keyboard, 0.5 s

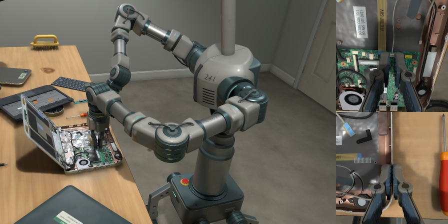R -224 748 1130, -45 86 -25, -41 5 91, 2. L -177 751 981, -2 100 6, 92 0 39, 6. Base. Camera 778, 6 51 86, 99 -11 0

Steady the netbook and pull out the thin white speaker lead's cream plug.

R> x2 L> d2 r7 s2 i8 j4 x6
